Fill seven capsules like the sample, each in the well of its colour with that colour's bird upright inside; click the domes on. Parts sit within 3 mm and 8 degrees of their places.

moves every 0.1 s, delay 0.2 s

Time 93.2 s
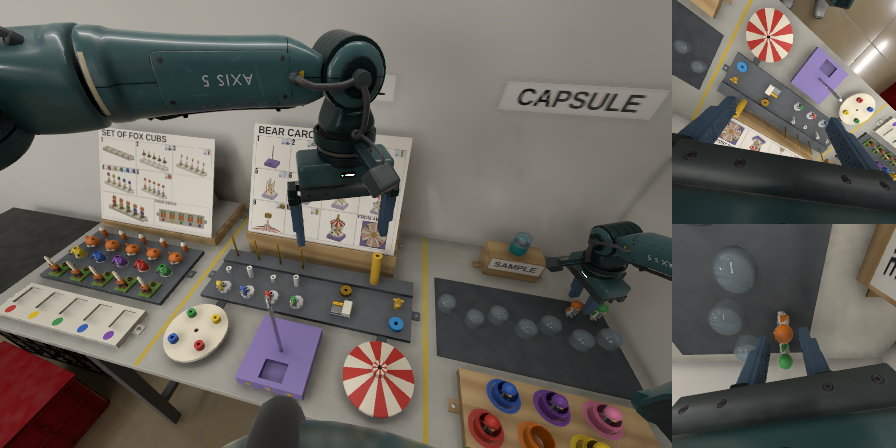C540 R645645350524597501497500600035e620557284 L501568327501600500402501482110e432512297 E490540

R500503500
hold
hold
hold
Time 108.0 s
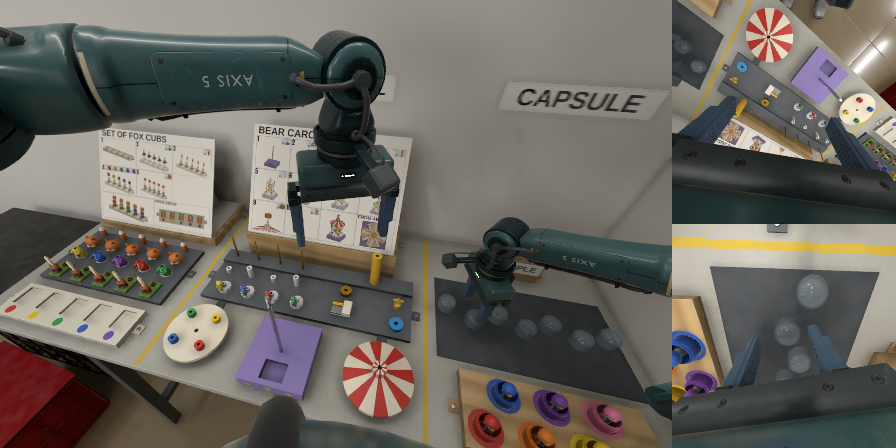C540 R575642349502600499496501600058e612559293 L501568327501600500402501482110e432512297 E490540

R493511509
R498507503
hold
hold
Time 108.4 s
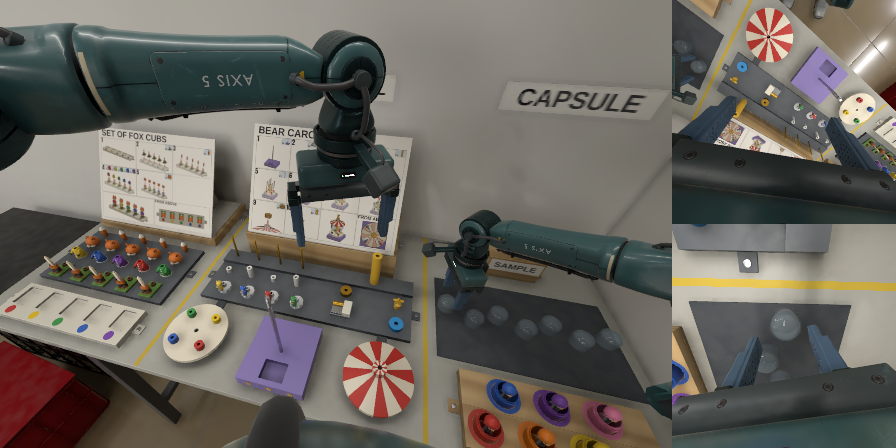C540 R570646355500600499497501600058e607562298 L501568327501600500402501482110e432512297 E490540

R500506500
R500512501
R500515501
R500515501
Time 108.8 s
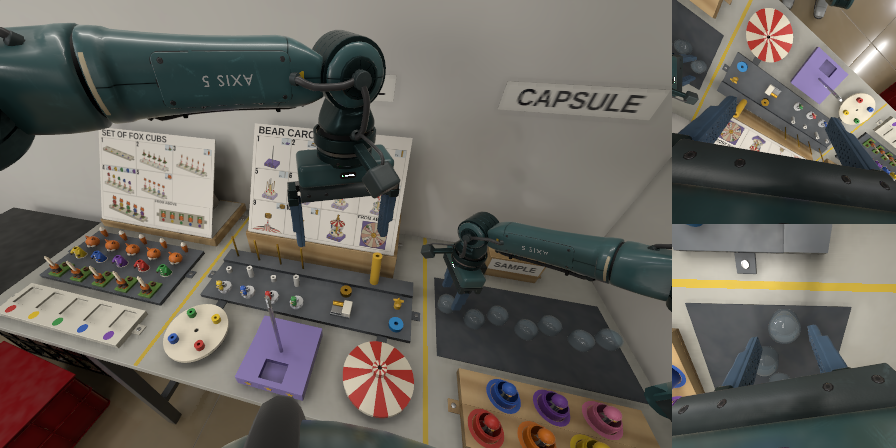C540 R570648356501600500497500600058e606563298 L501568327501600500402501482110e432512297 E490540

R500514500
R500510500
R500506500
R500504500501500500476
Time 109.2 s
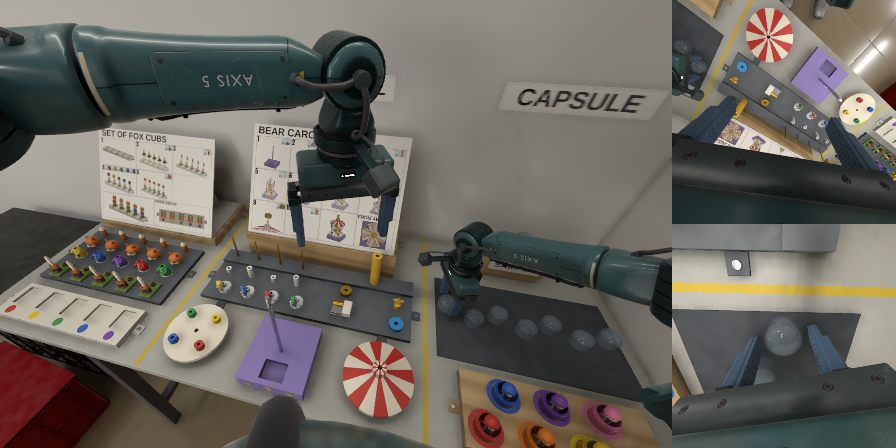C540 R570654356501600500497500600058e604566299 L501568327501600500402501482110e432512297 E490540

R500503500
hold
R500501500
hold
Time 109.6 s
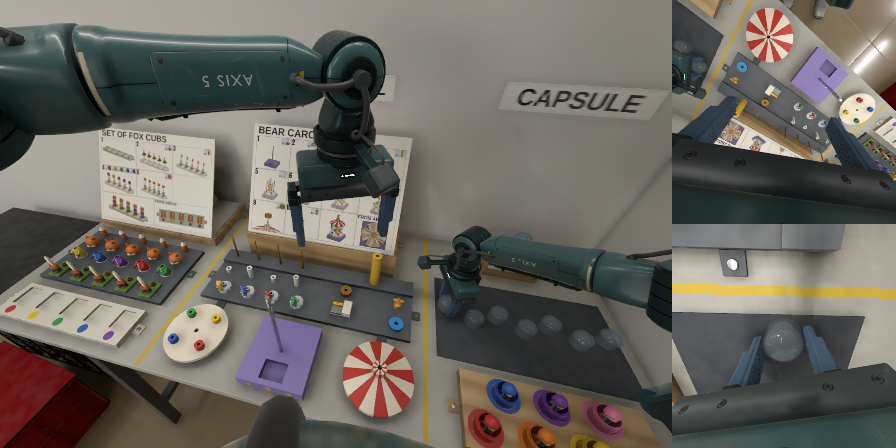C540 R570656356501600501497499600043e604567299 L501568327501600500402501482110e432512297 E490540

hold
R500495494
R499489485500500500490
R499486475
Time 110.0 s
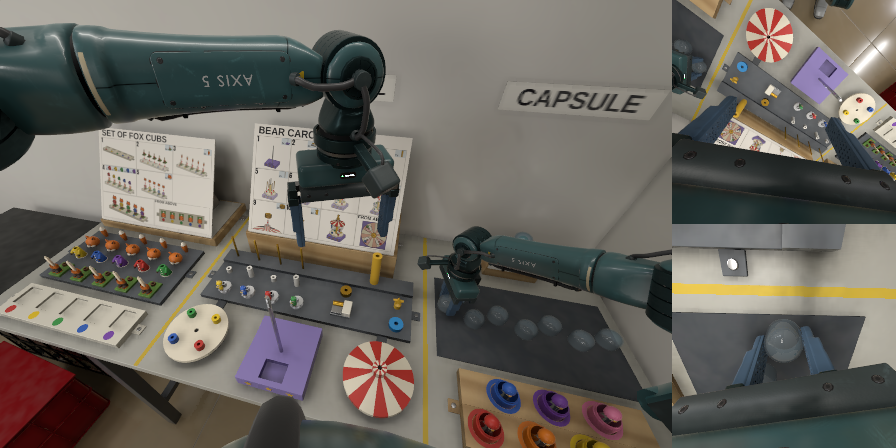C540 R570655355501600500497500600041e605566298 L501568327501600500402501482110e432512297 E490540

R499486465
R498485456
R498485451
R498485449
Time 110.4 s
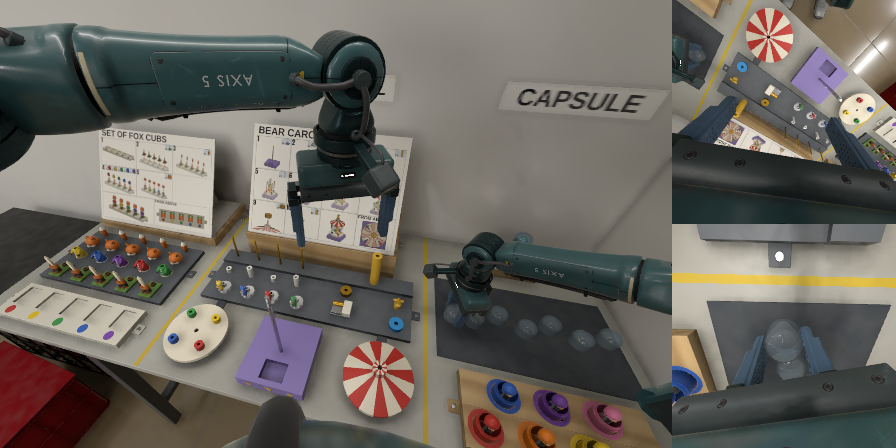C540 R569649340500600501497499600041e615561290 L501568327501600500402501482110e432512297 E490540

R498486449
R498486449
R498486448
R497487448
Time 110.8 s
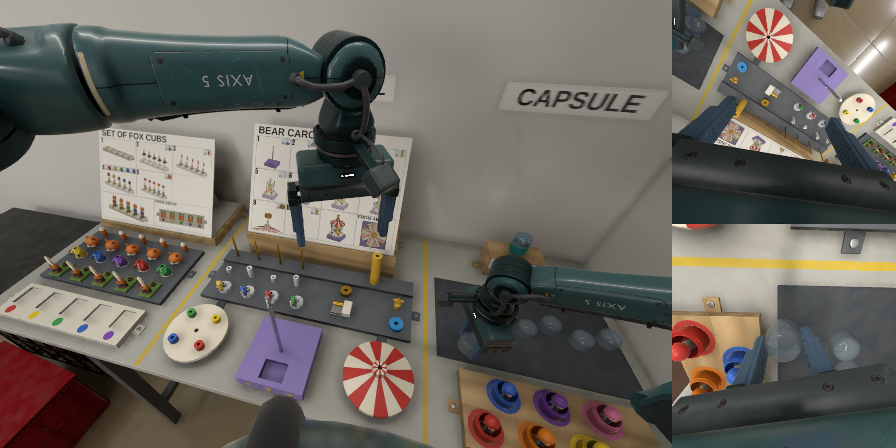C540 R568642317500600500497500600041e624554278 L501568327501600500402501482110e432512297 E490540

R497489450500500499500
R498492456
R499496464
R499503477
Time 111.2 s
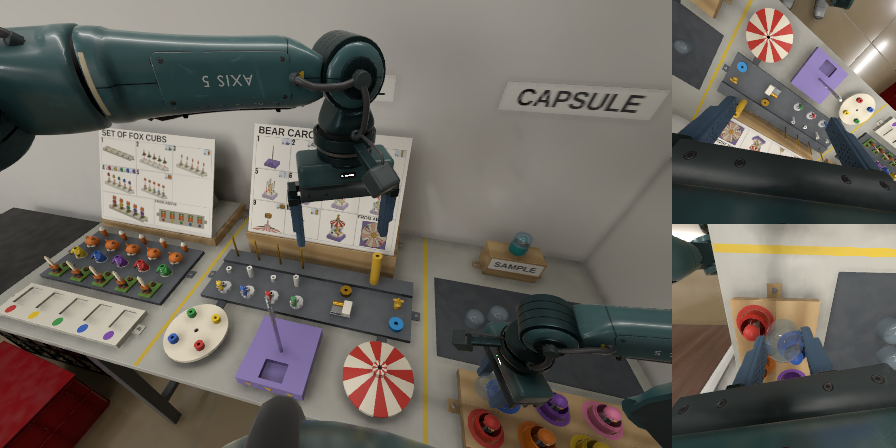C540 R567637295500600501497499600041e629548268 L501568327501600500402501482110e432512297 E490540

R499509488
R499507495
hold
hold
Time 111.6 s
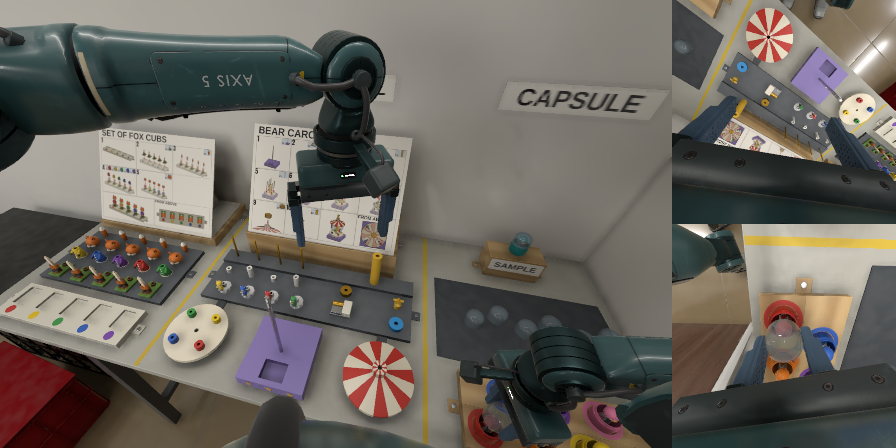C540 R567639288500600500497500600041e629548267 L501568327501600500402501482110e432512297 E490540

R500506501
R500512501
R500515500
R500514500
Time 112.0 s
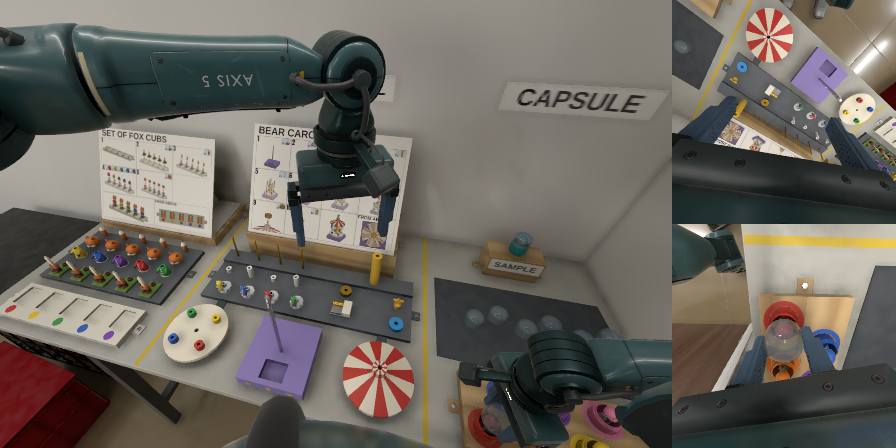C540 R567641288500600500497500600042e628549268 L501568327501600500402501482110e432512297 E490540

R500511500
R500508500
R500504500
hold
